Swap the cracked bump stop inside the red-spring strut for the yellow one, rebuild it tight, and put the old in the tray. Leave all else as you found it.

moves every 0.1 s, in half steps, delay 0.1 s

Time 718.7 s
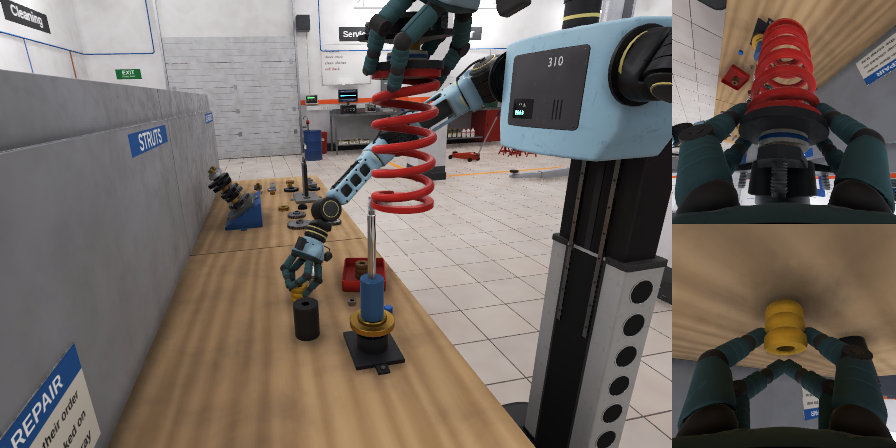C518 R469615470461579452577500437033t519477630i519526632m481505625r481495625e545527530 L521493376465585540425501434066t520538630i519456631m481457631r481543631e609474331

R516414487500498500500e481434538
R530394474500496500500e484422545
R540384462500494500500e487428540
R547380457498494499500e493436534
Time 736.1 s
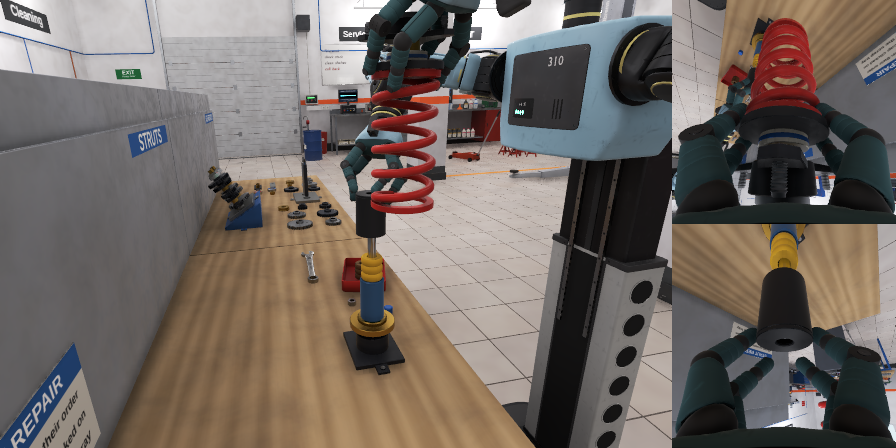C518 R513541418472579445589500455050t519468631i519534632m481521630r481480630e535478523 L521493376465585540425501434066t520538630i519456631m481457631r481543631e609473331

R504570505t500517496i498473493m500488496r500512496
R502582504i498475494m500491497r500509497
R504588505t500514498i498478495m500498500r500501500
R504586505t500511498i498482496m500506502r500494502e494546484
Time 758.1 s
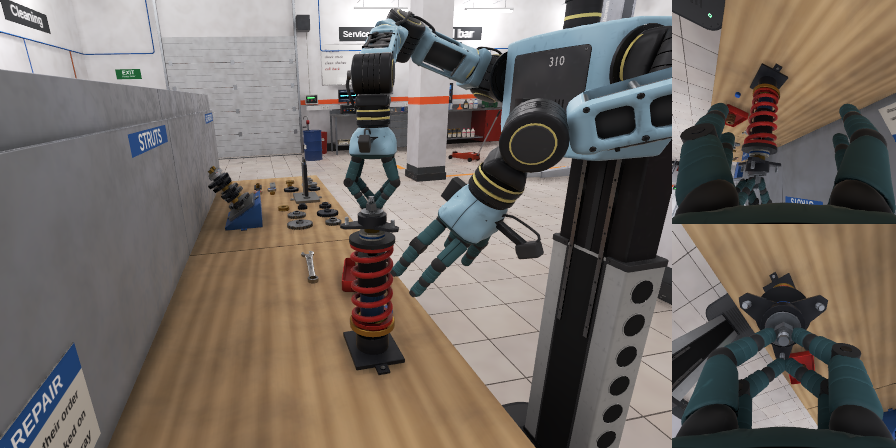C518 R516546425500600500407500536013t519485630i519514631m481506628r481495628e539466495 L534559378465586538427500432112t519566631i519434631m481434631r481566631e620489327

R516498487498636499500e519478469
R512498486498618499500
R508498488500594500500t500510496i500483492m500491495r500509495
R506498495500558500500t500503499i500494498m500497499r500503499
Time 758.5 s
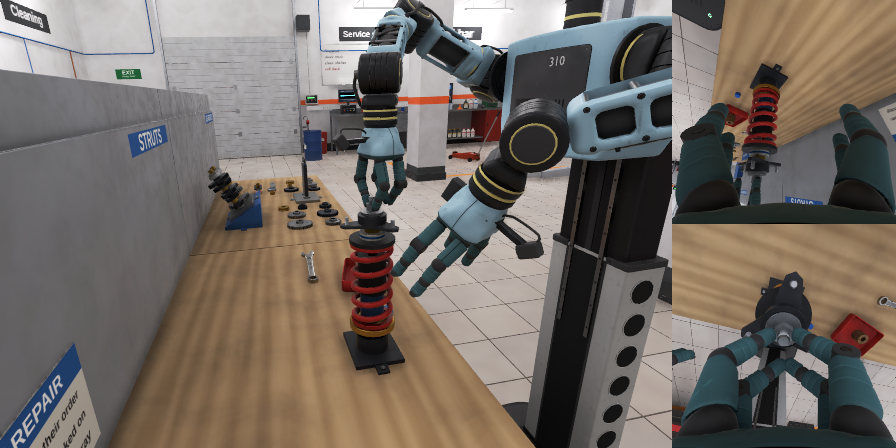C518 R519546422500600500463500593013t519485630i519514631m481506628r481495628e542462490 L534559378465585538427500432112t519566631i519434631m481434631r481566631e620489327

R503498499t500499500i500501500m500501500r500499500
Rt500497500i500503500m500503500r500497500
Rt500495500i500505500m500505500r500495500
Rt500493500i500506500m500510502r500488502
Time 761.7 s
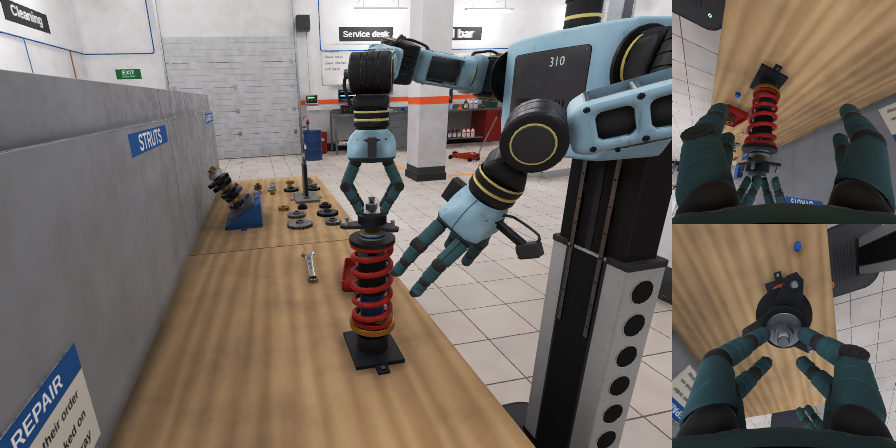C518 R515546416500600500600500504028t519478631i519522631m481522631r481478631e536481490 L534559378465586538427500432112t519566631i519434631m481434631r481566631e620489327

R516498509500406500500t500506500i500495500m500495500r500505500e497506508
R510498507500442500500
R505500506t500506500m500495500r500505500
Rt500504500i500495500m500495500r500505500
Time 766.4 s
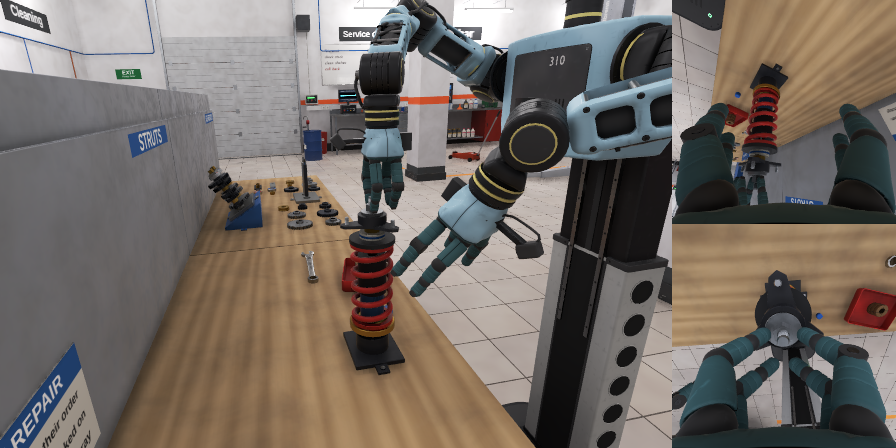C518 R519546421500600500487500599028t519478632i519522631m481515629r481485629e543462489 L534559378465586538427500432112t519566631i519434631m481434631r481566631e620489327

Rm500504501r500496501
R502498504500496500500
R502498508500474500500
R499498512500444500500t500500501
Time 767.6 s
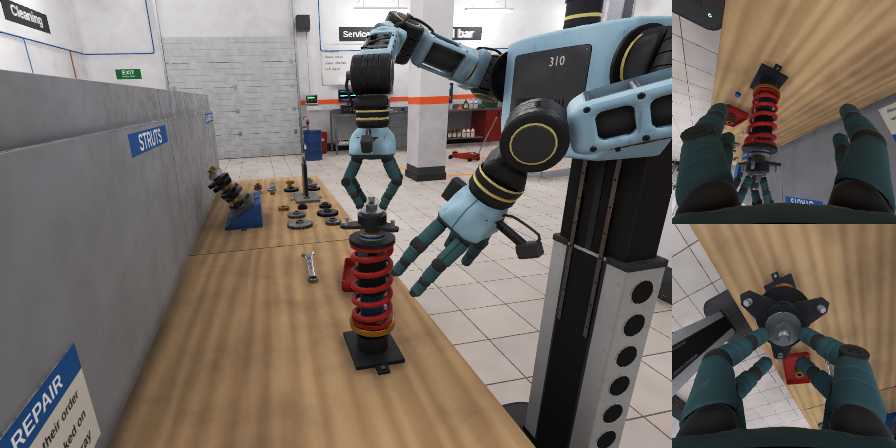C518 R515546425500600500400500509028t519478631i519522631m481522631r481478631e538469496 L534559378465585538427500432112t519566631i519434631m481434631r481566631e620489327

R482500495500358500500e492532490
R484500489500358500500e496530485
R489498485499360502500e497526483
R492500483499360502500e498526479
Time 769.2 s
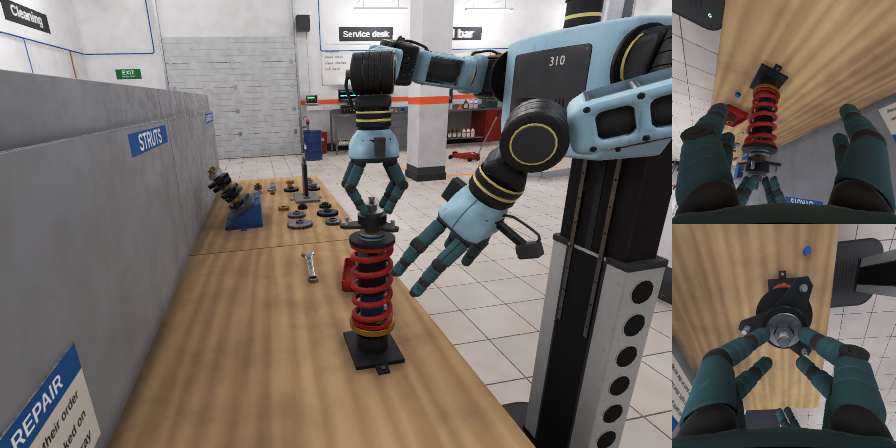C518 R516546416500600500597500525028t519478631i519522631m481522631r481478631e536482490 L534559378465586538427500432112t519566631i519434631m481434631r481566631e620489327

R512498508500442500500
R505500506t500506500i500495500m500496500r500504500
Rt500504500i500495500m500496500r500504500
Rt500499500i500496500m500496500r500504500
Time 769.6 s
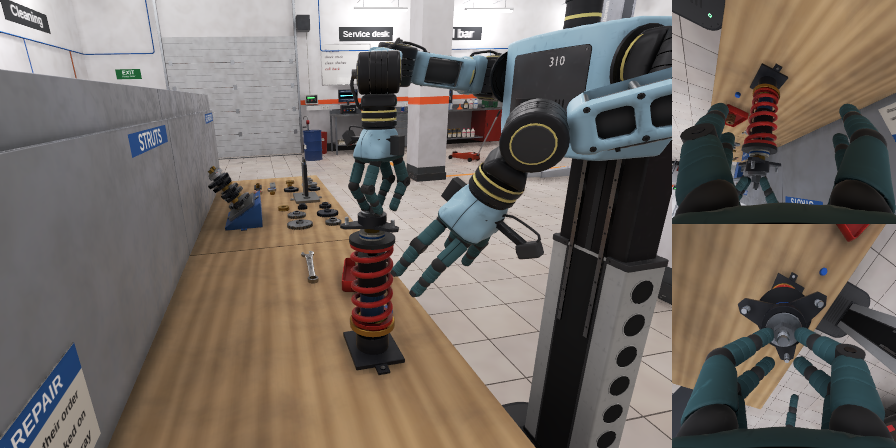C518 R518546417500600500577500563019t519483631i519518631m481518631r481482631e535483492 L534559378465586538427500432112t519566631i519434631m481434631r481566631e620489327

Rt500508497i500488496m500489496r500511496
Rt500517492i500475487m500476488r500524488
Rt500525487i500466478m500468480r500532480
Rt500523488i500468480m500476485r500524485
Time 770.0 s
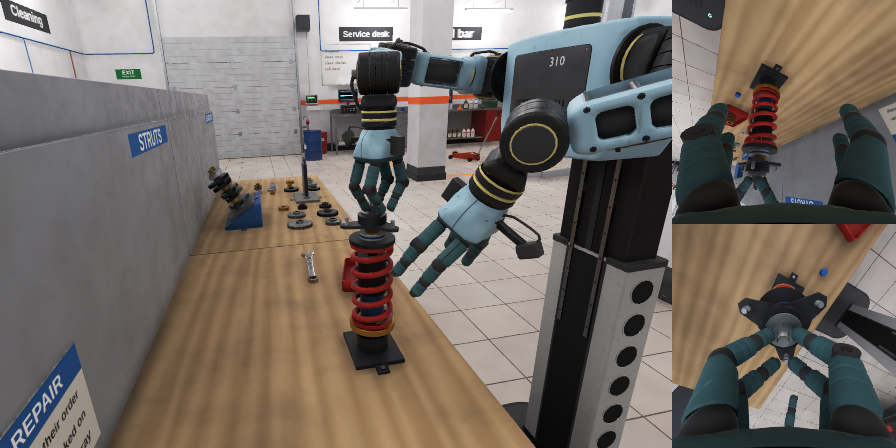C518 R518546417500600500577500564014t518485631i519515631m481508628r481492628e535483492 L534559378465586538427500432112t519566631i519434631m481434631r481566631e620489327

Ri500468481m500480487r500520487
Rt500521490i500469482m500480488r500520488
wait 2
R500498500500526500500i500470483m500481489r500519489
R494498498500556500500
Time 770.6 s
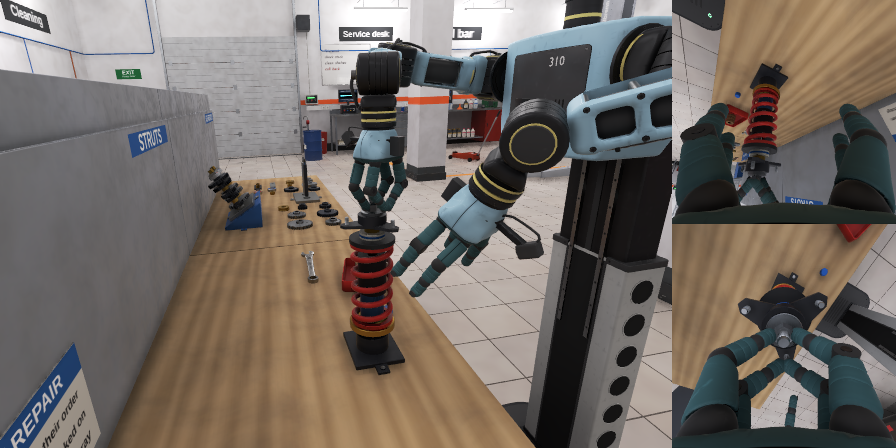C518 R517546417500600500578500563013t518486630i519514630m481505627r481495627e535483492 L534559378465586538427500432112t519566631i519434631m481434631r481566631e620489327

R489498498500592500500t500520491i500471484m500482490r500518490e505496486
R484498499499616502500e505492486
R482498502499630502500t500519492i500472485m500483490r500517490e504492491
R479498505500636500500r500516490e504496491
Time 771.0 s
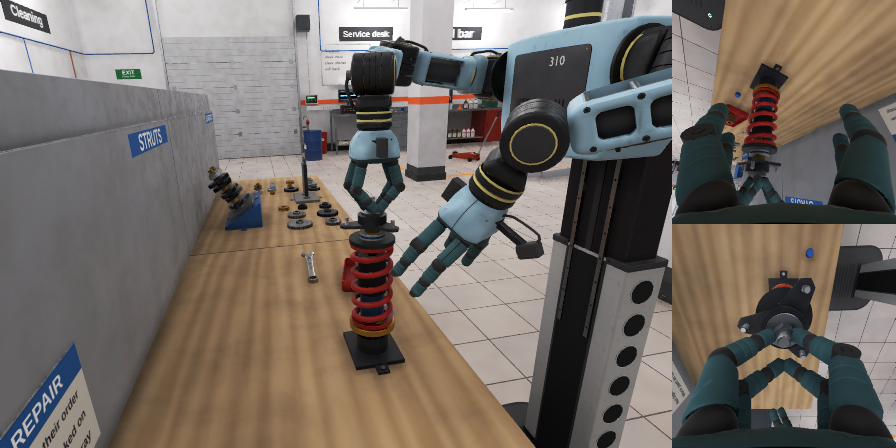C518 R515546416500600500599500511013t518486630i519514630m481505627r481495627e536482490 L534559378465585538427500432112t519566631i519434631m481434631r481566631e620489327

R482498509500638500500t500518492i500473486m500484491r500516491e503494495
R483498515500638500500i500474487m500485492r500515492e501492498
R486498517500638500500t500516493i500475487m500486492r500513492e501490503
R488498521500638500500i500476488m500487493r500513493e500488507
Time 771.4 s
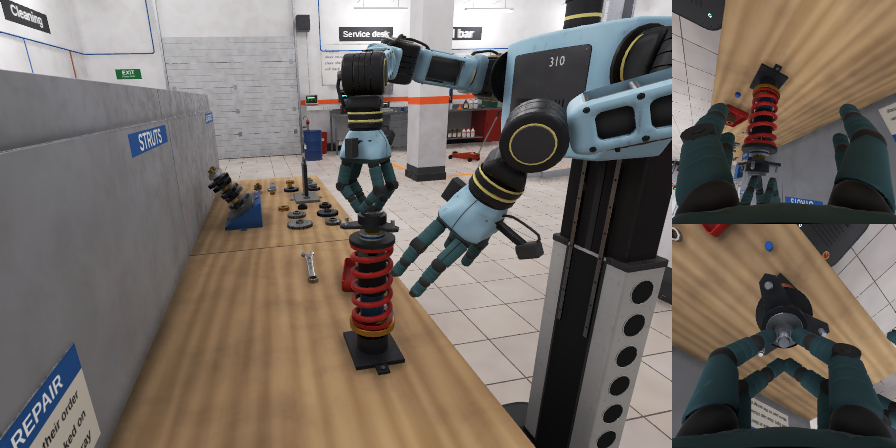C518 R511546417500600500574500433013t518486630i519515631m481505627r481495627e536481490 L534559378465586538427500432112t519566631i519434631m481434631r481566631e620489327

R491498523500638500500t501515494m500488493r500512493e499488509
R497498525500638500500i500477489m500489494r500511494e498486513
R502498526500636500500t500514494e499484516
R506498526500638500500i500478489e500480514
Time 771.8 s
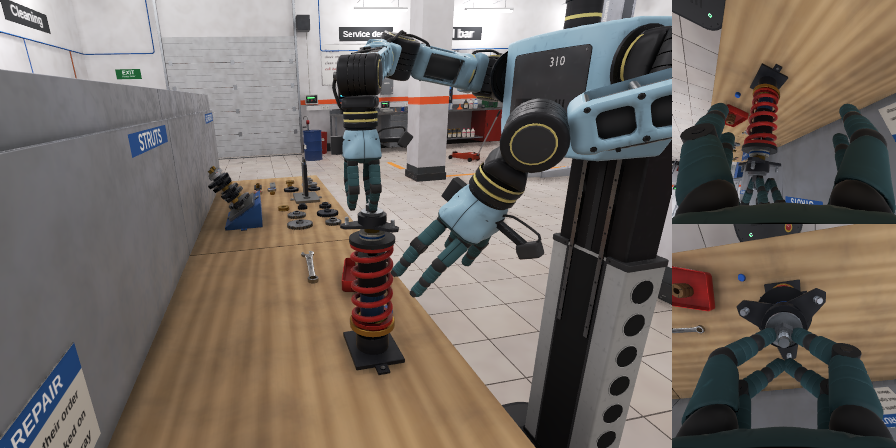C518 R510546421500600500498500400013t519486630i519515631m481506627r481495627e536478492 L534559378465585538427500432112t519566631i519434631m481434631r481566631e620489327

R511498522500638500500e501480513
R514498522500638500500t500514495m500490495r500510495e502480511
R519498518500638500500e504478508
R520498514501634498500e507478505
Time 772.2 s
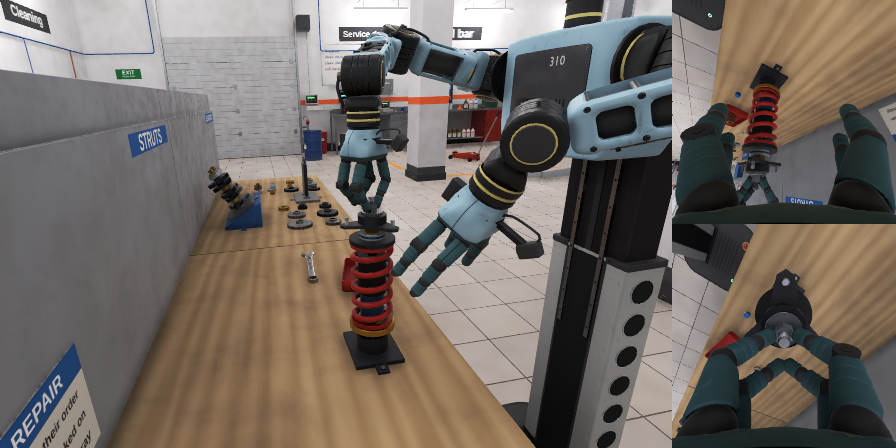C518 R512546424499600500423499436013t518486630i519515631m481506627r481494627e536474495 L534559378465585538427500432112t519566631i519434631m481434631r481566631e620489327

R519498511499616497500t500513495i500479490e507478500
R517498507500596500500i500480491m500492496r500508496
R515498506500582500500t501512495i500481491m500493496r500507496
R515498503500578500500t501511496i499482492m500494497r500506497
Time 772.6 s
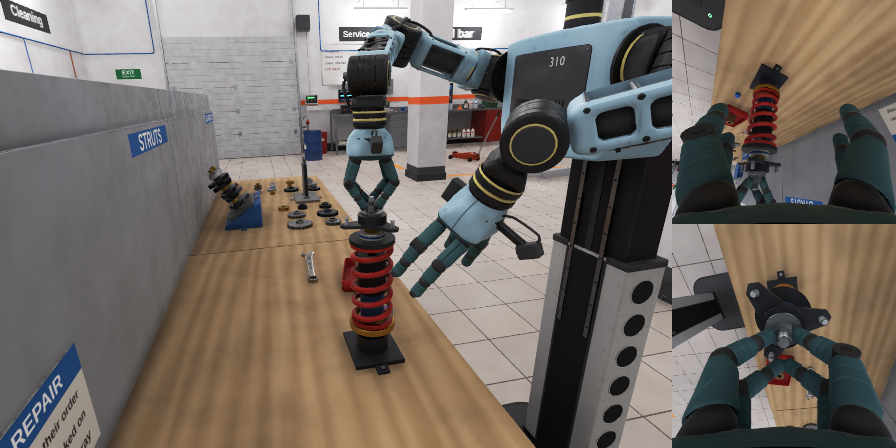C518 R515546425500600500400500499014t518485631i519515631m481506627r481494627e537470496 L534559378465585538427500432112t519566631i519434631m481434631r481566631e620489327

R513500502500576500500i499482492
R513498502500572500500i499482492e508486488
R511498502500550500500i499482492
Ri499482492
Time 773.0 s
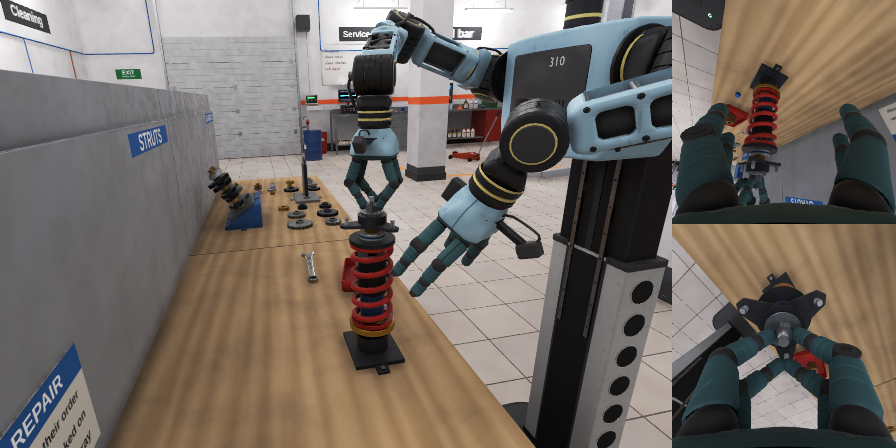C518 R517546425500600500410500543015t518485631i519516631m481506627r481494627e538468495 L534559378465586538427500432112t519566631i519434631m481434631r481566631e620489327

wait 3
Rt500506498i499491497m500497499r500503499
Rt500501500i500500501m500499500r500500499
Rt500498500i500502500m500502500r500498500
Rt500496500i500504500m500504500r500496500
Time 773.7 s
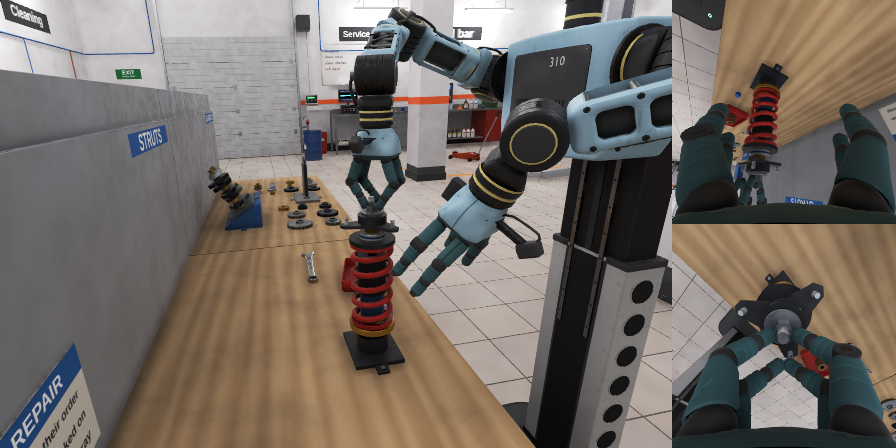C518 R517546426500600500413500549015t518484631i519516631m481506628r481493628e539467495 L534559378465586538427500432112t519566631i519434631m481434631r481566631e620489327

Rt500494499i500506499m500509501r500491501
Rt500494499i500506499m500511502r500489502
Rt500496500i500503500m500510503r500490503
Rt500499500m500508502r500493502
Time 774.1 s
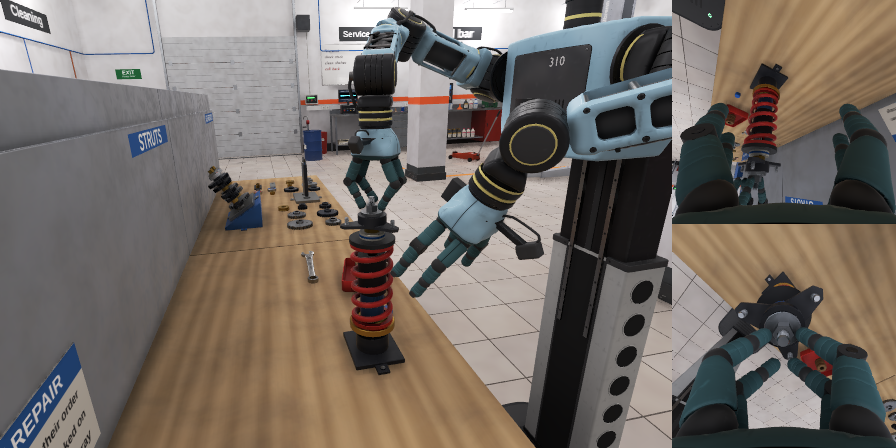C518 R517546425500600500413500549026t518479631i519521631m481513629r481486628e539467495 L534559378465586538427500432112t519566631i519434631m481434631r481566631e620489327

R503486502t500498501i500503501m500508502r500492502
R503464502i500503500
R508448517500498500500t500496500i500505500m500507500r500493500
R517446546500492500500i500503500r500496500
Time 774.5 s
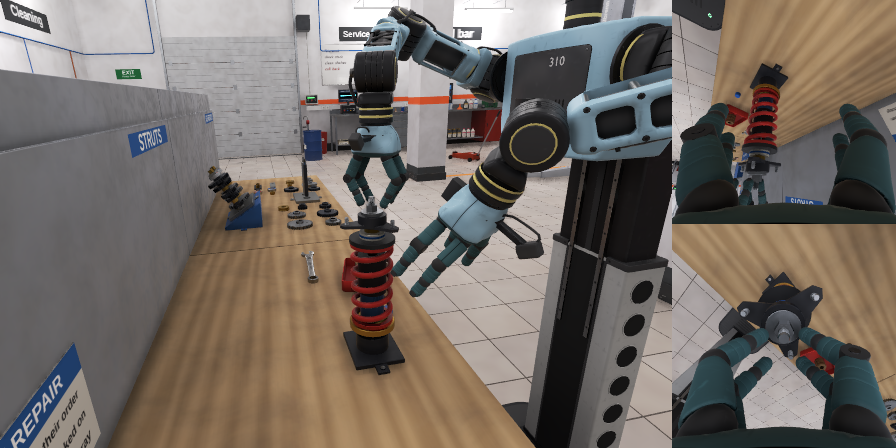C518 R517544425500600500413500549032t518476631i519524631m481522631r481477631e539466495 L534559378465586538427500432112t519566631i519434631m481434631r481566631e620489327

R529460578500486500500m500503500r500497500
R540478605500480500500i500501500e509464601
R547492622500474500500e514472614
R550500629501472498500e519482620
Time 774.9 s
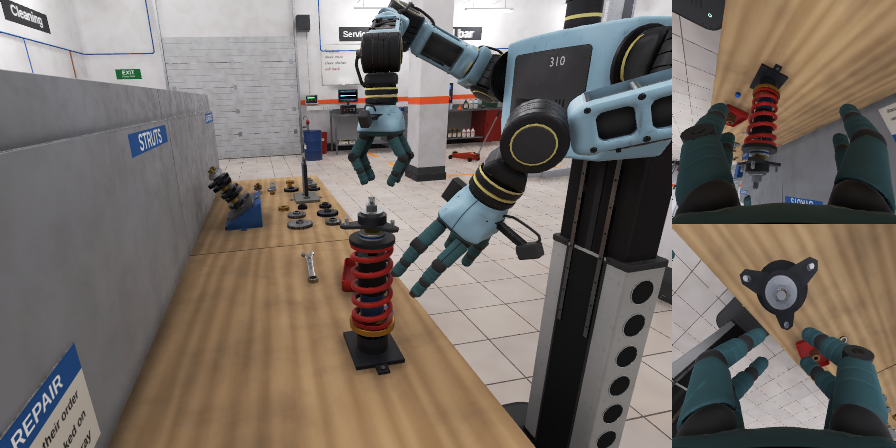C518 R521537436499600500409499542037t518473631i519526631m481527631r481473631e540459508 L534559378465585538427500432112t519566631i519434631m481434631r481566631e620489327

R551516627501470498500e522498617
R547540619501466498500e520514606
R537570601501462498500e511530580
R525600573501460498500e491554552
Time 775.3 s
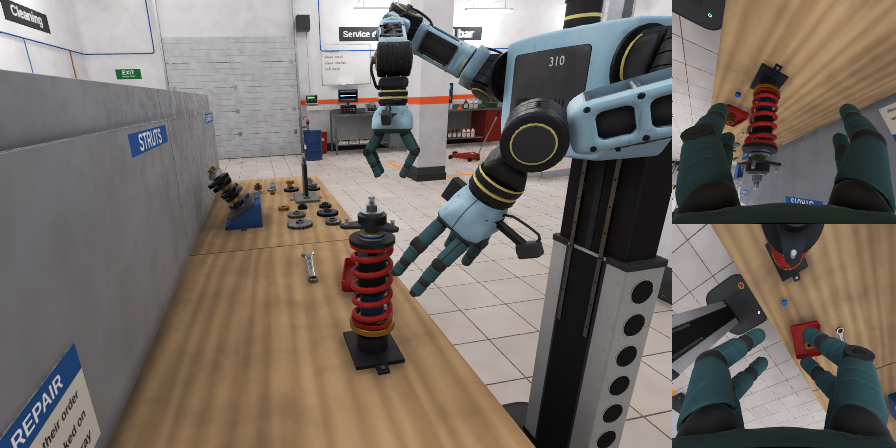C518 R529539458499600499403499525038t518473631i519527631m481527631r481473631e544458529 L534559378465585538427500432112t519566631i519434631m481434631r481566631e620489327

R512620542504462498500e470576518
R503630514503464499500e459594496
R495632494500468500500 L500500500
R491632482500470500500e461592461
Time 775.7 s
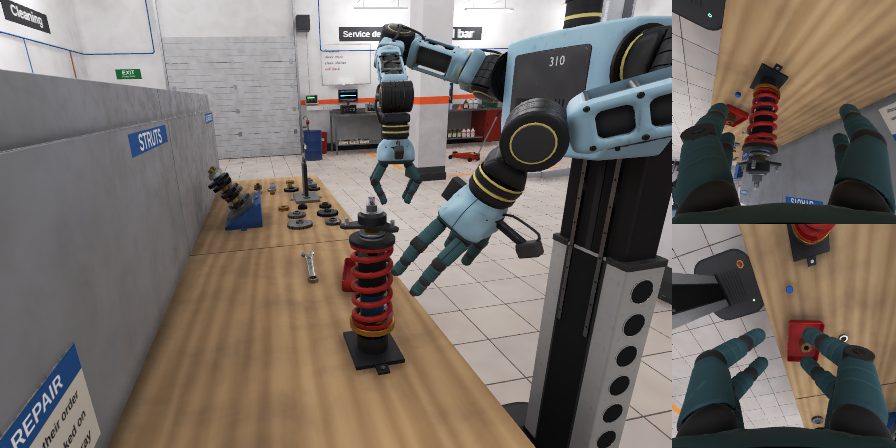C518 R532559467500600500400500502038t518473631i519527631m481527631r481473631e541469535 L534558378465586538427500432112t519566631i519434631m481434631r481566631e620489327

R488632475499472502500e466594450
R486632471499474502500
R486630471499474502500e481598446 Le498500499
R484630470499474502500e491604450
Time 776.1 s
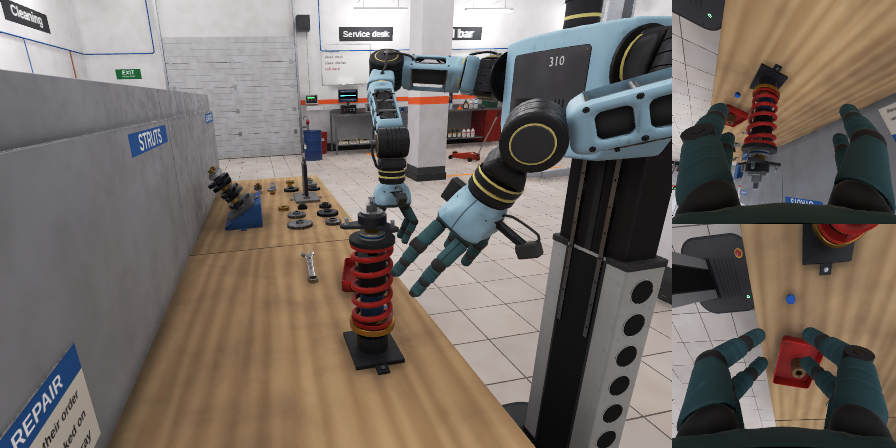C518 R530583463501600501401501484038t518473631i519527631m481527631r481473631e534486527 L534559378465586538427500432112t519566631i519434631m481434631r481566631e620489327

R486622474499476502500e498596450
R491608482498482503500e502574455
R493584488498488503500
R499560494
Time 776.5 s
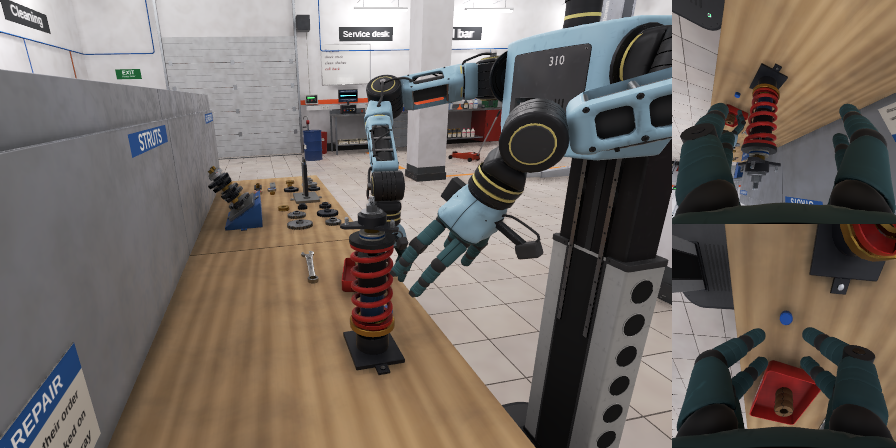C518 R527605458501600501405501470038t518473631i519527631m481527631r481473631e533502518 L534559378465586538427500432112t519566631i519434631m481434631r481566631e620489327

R500538500e507536493
hold
R501506503
hold
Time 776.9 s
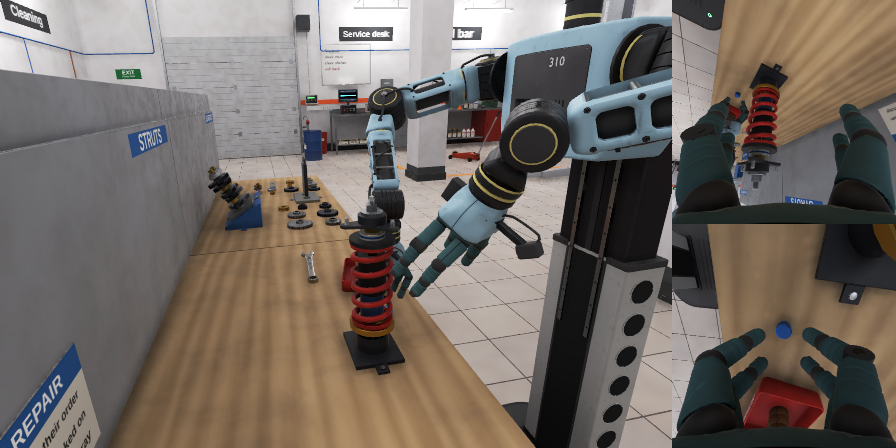C518 R527613457500600500406500467038t518473631i519527631m481527631r481473631e534509516 L534559378465585538427500432112t519566631i519434631m481434631r481566631e621490327

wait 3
R500500500
R501500498
hold
hold
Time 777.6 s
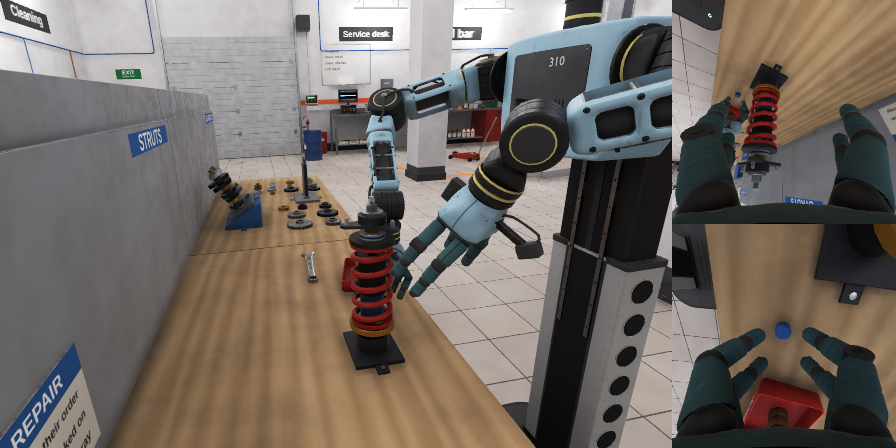C518 R526614457500600500405500467038t518473631i519527631m481527631r481473631e534509516 L534559378465586538427500432112t519566631i519434631m481434631r481566631e621490327

hold
R499510512
R498522518
R496532519
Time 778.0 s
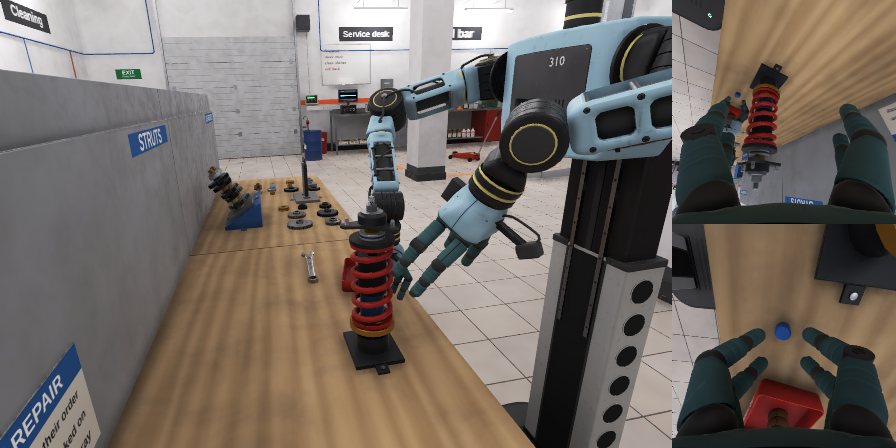C518 R526615458500600500405500467038t518473631i519527631m481527631r481473631e534509516 L534559378465585538427500432112t519566631i519434631m481434631r481566631e621490327

R500534514
R500532510e511532502
R501526506e511532505
hold
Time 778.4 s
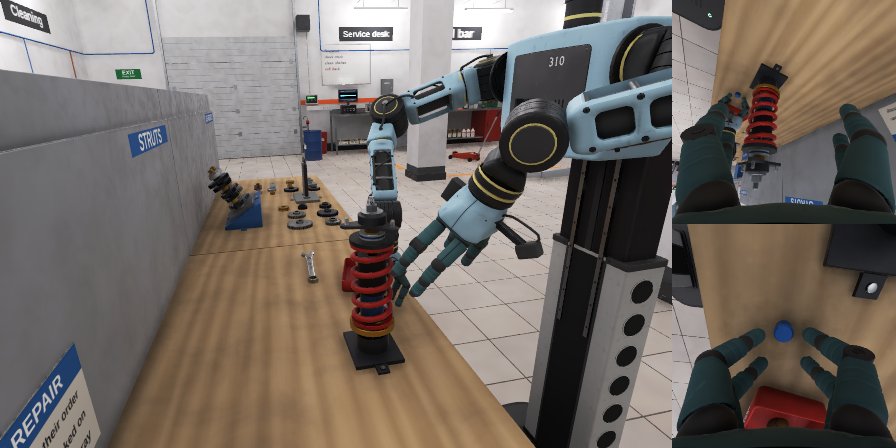C518 R526620460500600500406500467038t518473631i519527631m481527631r481473631e536513516 L534559378465586538427500432112t519566631i519434631m481434631r481566631e621490327

R501506503
hold
Rt500505500i500494500m500494500r500506500
Rt500511500i500488500m500488500r500512500
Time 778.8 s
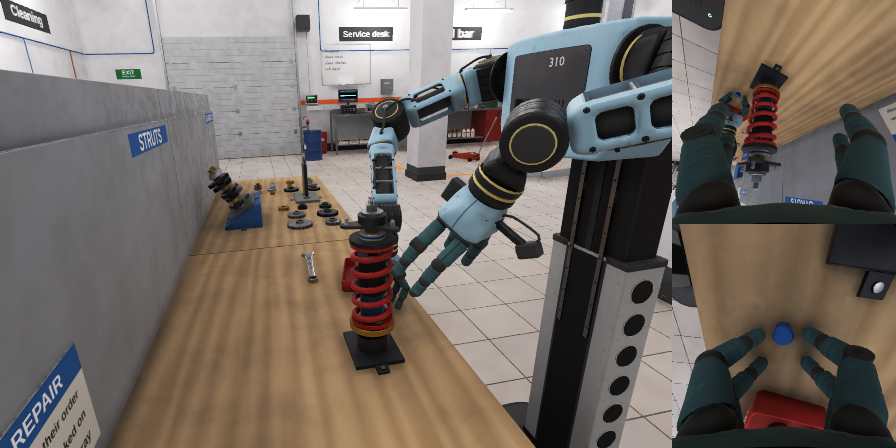C518 R526622460500600500406500467038t518473631i519527631m481527631r481473631e537516517 L534559378465586538427500432112t519566631i519434631m481434631r481566631e621490327

Rt500511500i500488500m500488500
Rt500501499i500497499m500497499r500503499
Rt500505498i500492497m500492497r500508497
Rt500507497i500488495m500489495r500511495
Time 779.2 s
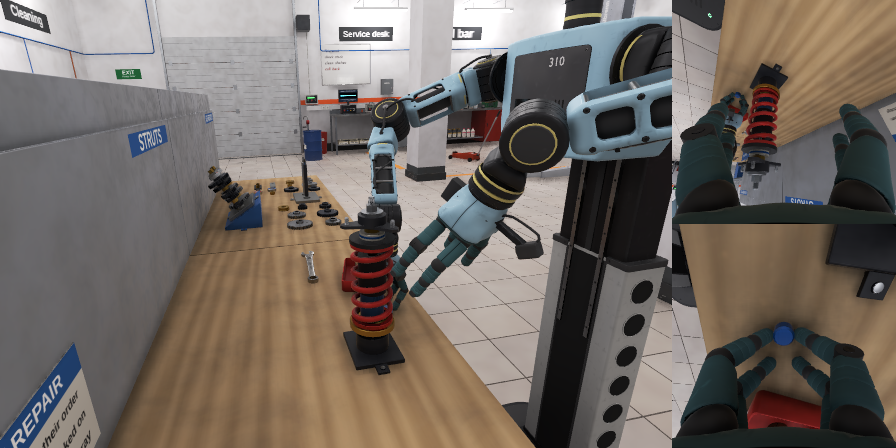C518 R526622460500600500406500467021t518481631i519518631m481517631r481483631e537516517 L534559378465586538427500432112t519566631i519434631m481434631r481566631e621490327

Rt500509498i500487496m500488496r500512496
hold
hold
Ri500488496r500502500
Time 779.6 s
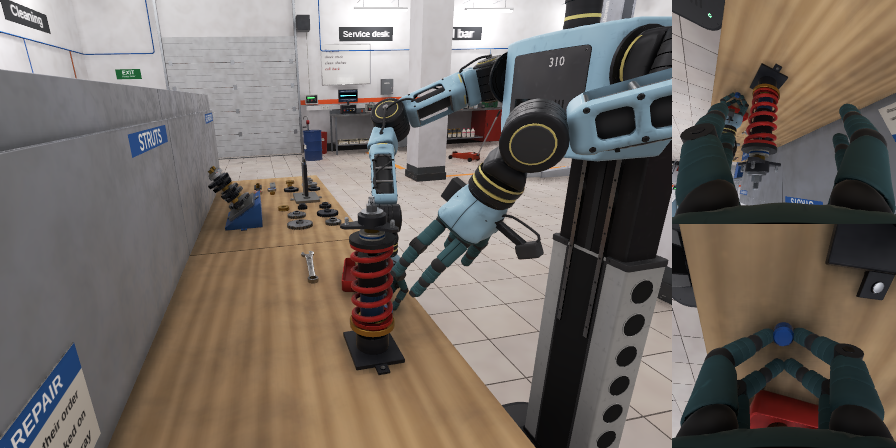C518 R526622460500600500406500467017t518483630i519516631m481507627r481493627e537516517 L534559378465586538427500432112t519566631i519434631m481434631r481566631e621490327

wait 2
R502476501
R502450501
R502414501
R502388501
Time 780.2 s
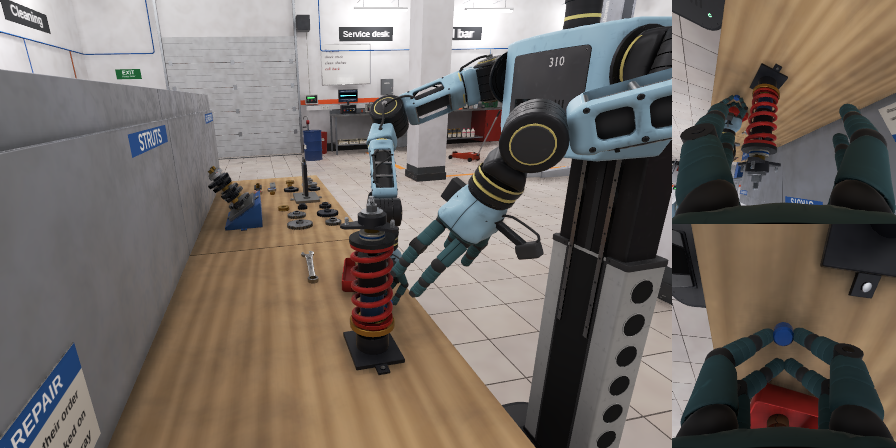C518 R526617460499600500406499467017t518483630i519516630m481507627r481493627e536514518 L534559378465585538427500432112t519566631i519434631m481434631r481566631e621490327

R502372501e490426536
R502366501e493424534
R503366502e497426532
R502364501e501428530
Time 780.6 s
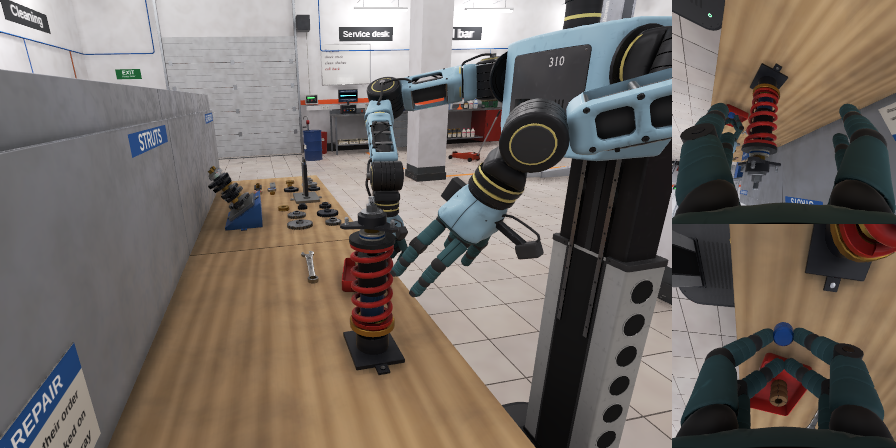C518 R526594460499600500406499467017t518483630i519516630m481507627r481493627e534502525 L534559378465585538427500432112t519566631i519434631m481434631r481566631e621490327

R501366503
R502364501
R501366498
R499366494e509442511
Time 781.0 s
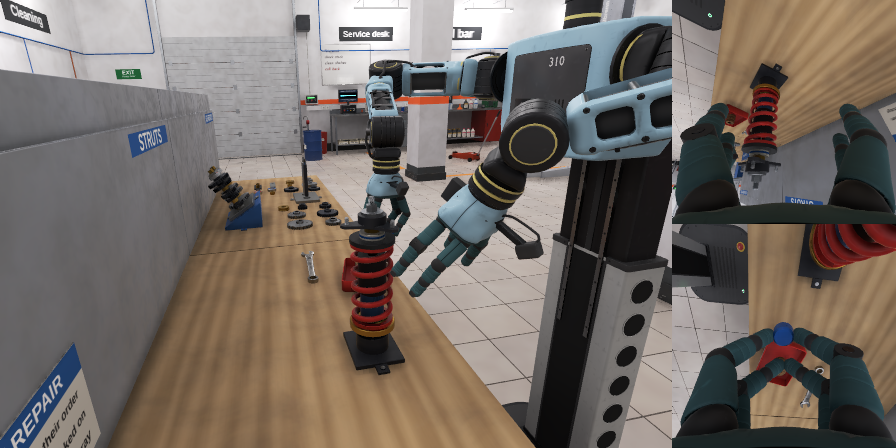C518 R526570460499600500405499467017t518483630i519516630m481507627r481493627e535490531 L534559378465585538427500432112t519566631i519434631m481434631r481566631e620490327

R496366488e508444503
R495368479e506446492
R488372465e502446472
R482382449
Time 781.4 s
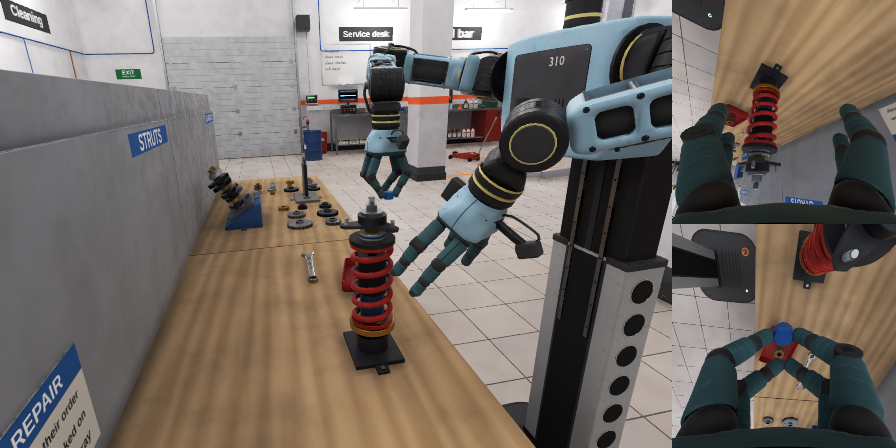C518 R525547457499600500405499467017t518483630i519516630m481507627r481493627e537480533 L534559378465586538427500432112t519566631i519434631m481434631r481566631e620490327

R472404425
R466432404
R460464388
R459488382
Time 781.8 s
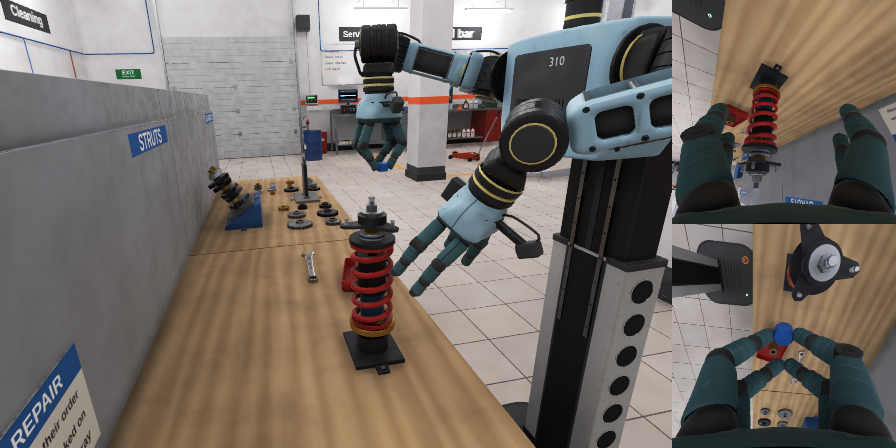C518 R519531443500600501405500467017t518483630i519516630m481507627r481493627e536473521 L534559378465586538427500432112t519566631i519434631m481434631r481566631e620490327

R466510401e500512391
R475526427e504516420
R487534462
R495536487
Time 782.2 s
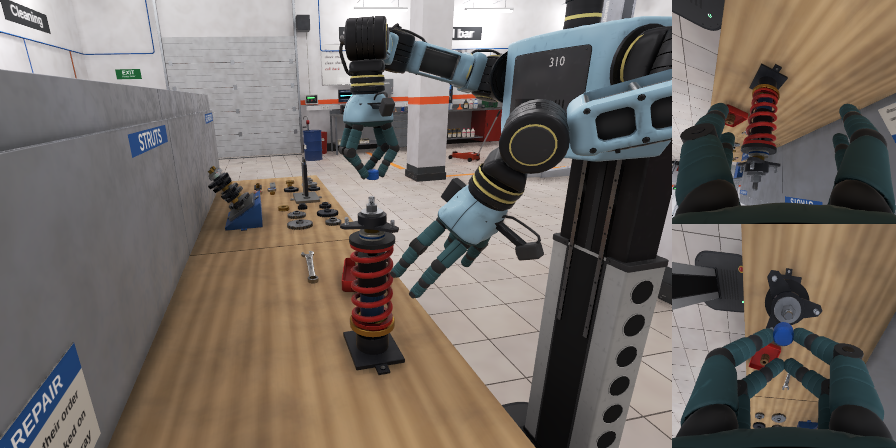C518 R513533426501600501405501467017t518483630i519516630m481507627r481493627e535474501 L534559378465586538427500432112t519566631i519434631m481434631r481566631e620490327

R500524500
hold
R502504501
hold
